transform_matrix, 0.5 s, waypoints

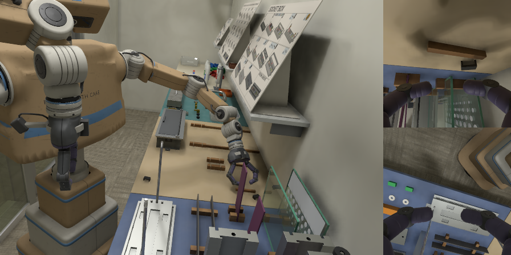R 345 -238 281, 1 -1 -100, -71 70 -1, 33, tips 0 -25 130, 0 24 131. L 579 339 42, 58 -45 -68, 63 78 1, 37, tips 0 27 130, 0 -26 131. Base. Camera 757 -518 627, -42 81 -40, 85 51 12
right matrix: -0.704 -0.710 0.006 0.345 -0.710 0.704 -0.006 -0.238 0.001 -0.009 -1.000 0.281; gripper: 0.033; thumb: 0.000 -0.025 0.130; index: 0.000 0.024 0.131
left matrix: -0.525 0.625 0.577 0.579 0.429 0.780 -0.455 0.339 -0.735 0.009 -0.678 0.042; gripper: 0.037; thumb: 0.000 0.027 0.130; index: 0.000 -0.026 0.131
base: 0.000 0.000 0.000

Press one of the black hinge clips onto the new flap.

right matrix: -0.704 -0.710 0.005 0.345 -0.710 0.704 -0.007 -0.238 0.001 -0.009 -1.000 0.281; thumb: 0.000 -0.025 0.131
left matrix: -0.527 0.574 0.626 0.607 0.368 0.819 -0.441 0.357 -0.766 -0.002 -0.643 0.028; gripper: 0.036; index: 0.000 -0.026 0.130
